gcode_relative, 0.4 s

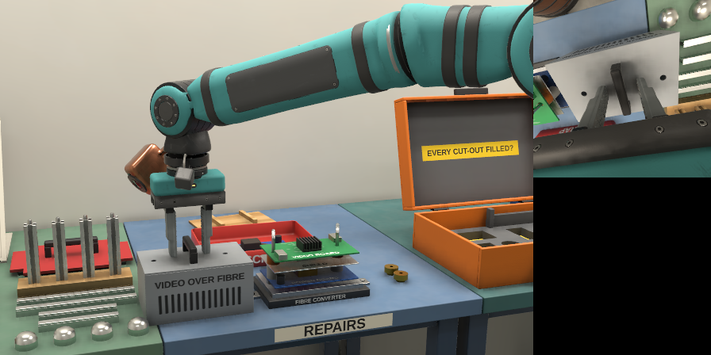R 606 314 103, 0 0 -100, 17 99 0, 42. Camera -357 670 454, 87 -45 -23, -46 -89 0

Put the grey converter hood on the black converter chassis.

G91 G1 X-0.2 Y0.6 Z-0.4 A0.0 B0.0 C0.0 S0.0
